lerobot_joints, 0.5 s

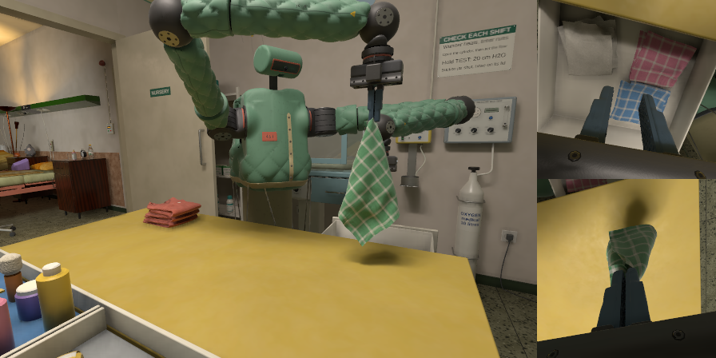R joints 118 18 -104 96 115 -83 -64, 726 96 1182, 0 -1 -100, 67 74 0, 2. L joints 98 60 -104 135 85 -78 33, 563 218 952, 6 -6 -100, -67 -74 0, 29. Torso joints 653. Base. Camera 1330 -298 1143, -97 20 -16, 21 98 -2
{"right_j1.pos": 117.8, "right_j2.pos": 17.9, "right_j3.pos": -103.6, "right_j4.pos": 96.1, "right_j5.pos": 115.4, "right_j6.pos": -83.4, "right_j7.pos": -64.5, "right_grip.pos": 2, "left_j1.pos": 97.9, "left_j2.pos": 60.0, "left_j3.pos": -104.0, "left_j4.pos": 134.7, "left_j5.pos": 84.5, "left_j6.pos": -77.8, "left_j7.pos": 32.6, "left_grip.pos": 26, "t1.pos": 652.7, "forward.pos": 0.0, "left.pos": 0.0, "turn_left.pos": 0.0}

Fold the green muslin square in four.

{"right_j1.pos": 117.5, "right_j2.pos": 17.6, "right_j3.pos": -103.4, "right_j4.pos": 96.0, "right_j5.pos": 115.3, "right_j6.pos": -83.0, "right_j7.pos": -69.6, "right_grip.pos": 0, "left_j1.pos": 97.9, "left_j2.pos": 60.1, "left_j3.pos": -104.0, "left_j4.pos": 134.6, "left_j5.pos": 84.7, "left_j6.pos": -77.8, "left_j7.pos": 31.7, "left_grip.pos": 26, "t1.pos": 651.7, "forward.pos": 0.0, "left.pos": 0.0, "turn_left.pos": 0.0}
